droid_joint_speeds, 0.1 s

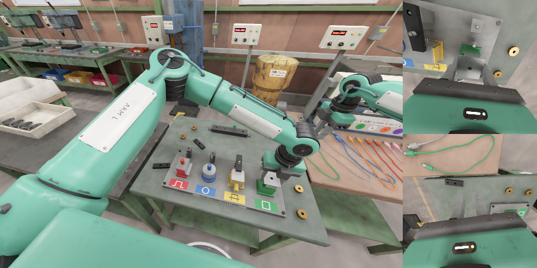R joints 102 52 -99 86 -82 91 -64, 650 -361 173, 0 1 -100, -99 -14 0, 25. L joints 107 -8 -108 94 107 -69 95, 435 -173 98, -1 0 -100, -1 -100 0, 56. Torso joints 583. Base. Camera 136 17 558, 70 17 -69, 24 -97 0

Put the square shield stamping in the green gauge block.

[0.00, 0.00, 0.00, 0.00, 0.00, 0.00, 0.00, 0.77, -0.07, -0.02, -0.06, 0.00, -0.08, 0.06, 0.03, 0.58, 0.000, 0.000, 0.000, 0.00]
